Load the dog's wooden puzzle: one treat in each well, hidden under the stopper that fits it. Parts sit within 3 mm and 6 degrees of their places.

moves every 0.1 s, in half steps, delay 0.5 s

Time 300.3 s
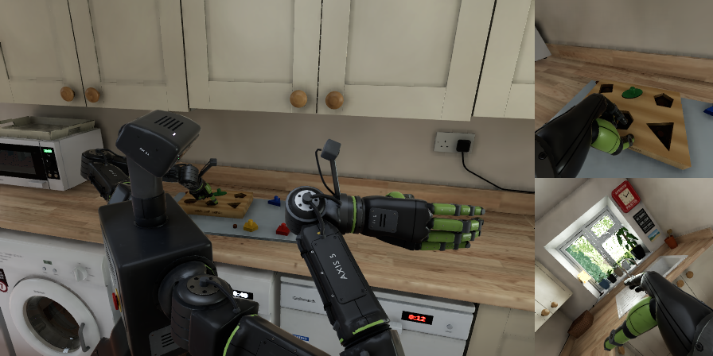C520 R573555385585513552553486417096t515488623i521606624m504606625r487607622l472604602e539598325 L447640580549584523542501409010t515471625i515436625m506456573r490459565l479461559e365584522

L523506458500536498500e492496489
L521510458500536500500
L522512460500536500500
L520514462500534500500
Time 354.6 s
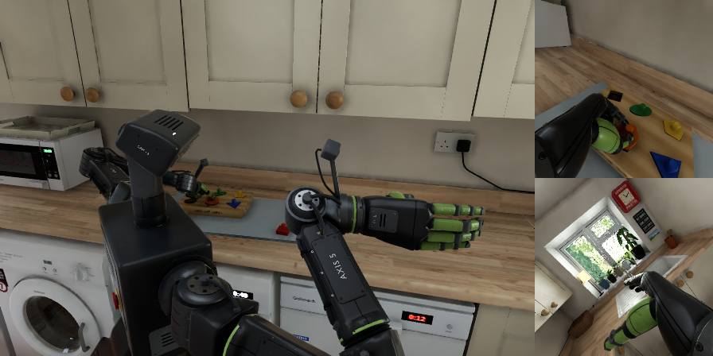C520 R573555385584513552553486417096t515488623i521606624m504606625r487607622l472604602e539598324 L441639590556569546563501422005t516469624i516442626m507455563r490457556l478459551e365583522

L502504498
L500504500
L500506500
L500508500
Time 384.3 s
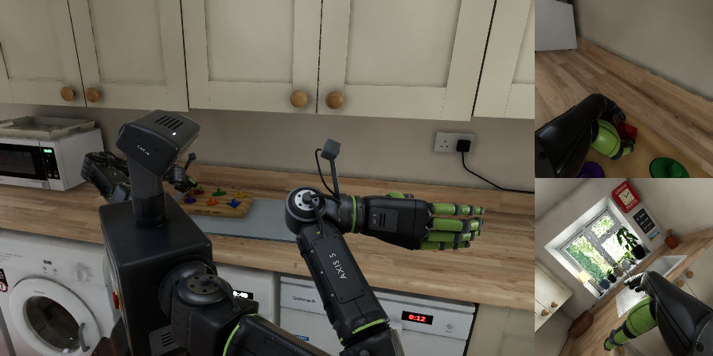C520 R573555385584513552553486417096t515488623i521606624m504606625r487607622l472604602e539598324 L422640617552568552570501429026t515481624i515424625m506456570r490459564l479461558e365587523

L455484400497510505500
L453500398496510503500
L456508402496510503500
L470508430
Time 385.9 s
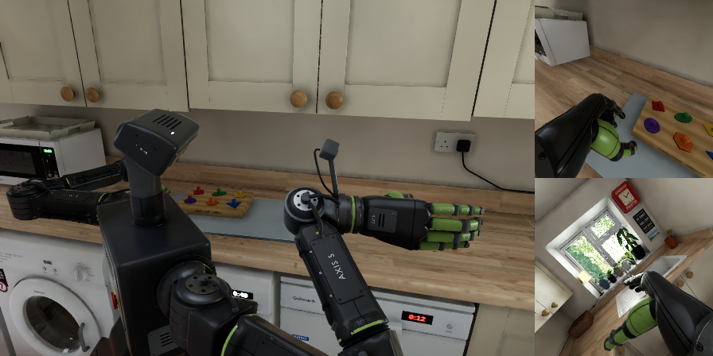C520 R572555385584513552553486417096t515488623i521606624m504606625r487607622l472604602e539598324 L400624570555574540559500419030t515484624i515422625m506456574r490459566l479461560e340594474

hold
hold
hold
hold
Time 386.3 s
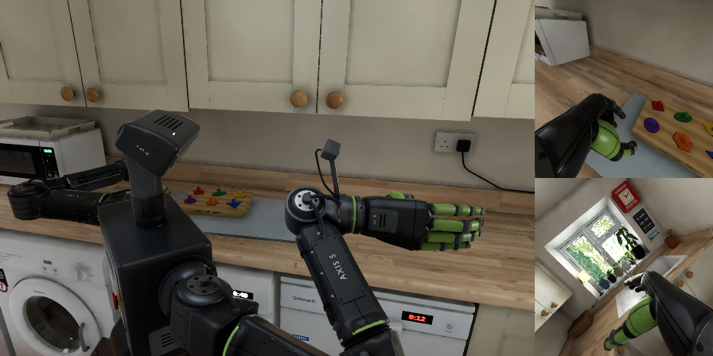C520 R573555385584513552553486417096t515488623i521606624m504606625r487607622l472604602e539598324 L401624571554574539559500419030t515484624i515422625m506456574r490459566l479461560e340594474

L502500502
hold
hold
L502498502
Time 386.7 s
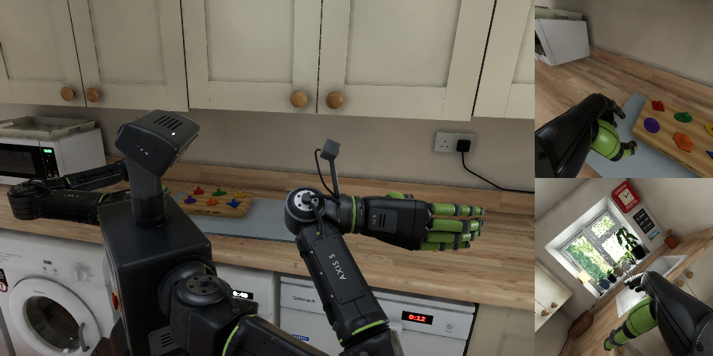C520 R573555385584513552553486417096t515488623i521606624m504606625r487607622l472604602e539598324 L401624571554574539559500419030t515484624i515422625m506456574r490459566l479461560e340594474

hold
hold
hold
hold
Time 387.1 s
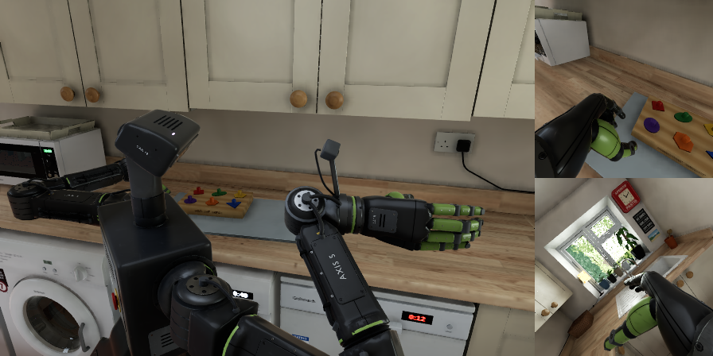C520 R573555385584513552553486417096t515488623i521606624m504606625r487607622l472604602e539598324 L401624571554574539559500419030t515484624i515422625m506456574r490459566l479461560e340594474

done
